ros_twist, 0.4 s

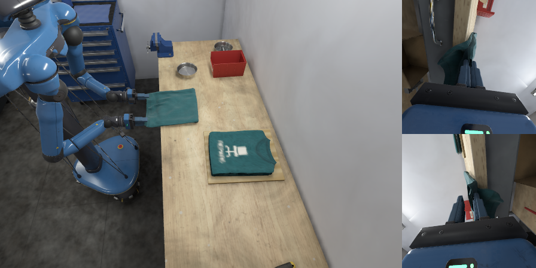R 414 -123 911, 100 -3 -9, -9 0 -100, 23. L 423 95 904, 100 -3 -9, 9 0 100, 5. Base. Camera 597 -1021 1991, 10 57 -81, 99 -14 3

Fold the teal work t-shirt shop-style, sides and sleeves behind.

right_twist: {linear: {x: 0.023, y: 0.002, z: -0.001}, angular: {x: -0.01, y: -0.01, z: 0.00}}
right_gripper: {position: 0.012}
left_twist: {linear: {x: 0.000, y: 0.000, z: 0.000}, angular: {x: 0.00, y: 0.00, z: 0.00}}
left_gripper: {position: 0.000}
cmd_vel: {linear: {x: 0.000, y: 0.000}, angular: {z: 0.000}}
